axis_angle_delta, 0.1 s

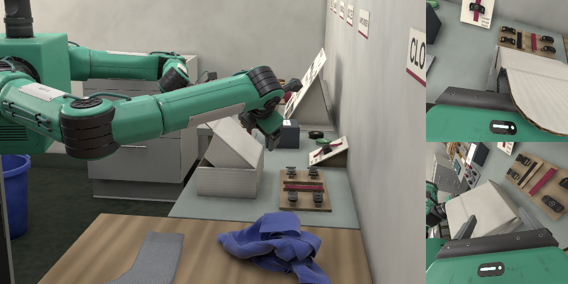R 676 -246 177, 5 76 -64, 62 -53 -58, 100. L 617 -17 111, 71 -15 -68, -17 -98 4, 3. Base. Camera 512 -1534 513, 4 96 -27, 100 -4 0

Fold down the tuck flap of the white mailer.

right position: 1.4 1.8 -0.8; rotation: 0.34 0.22 0.91 10.9
left position: 0.1 0.0 -0.1; rotation: 0.24 0.78 0.58 0.3; gripper: 0.5
base: 0.0 0.0 0.0
